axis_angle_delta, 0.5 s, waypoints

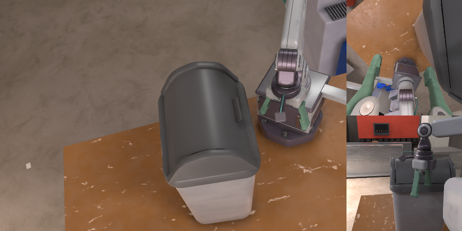R 261 82 423, 0 0 -100, 0 -100 0, 100. Camera 856 312 1349, -41 -44 -80, -53 83 -18

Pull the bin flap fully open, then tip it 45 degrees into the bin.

position: 0.5 -2.0 1.9; rotation: -0.31 -0.59 -0.75 12.6
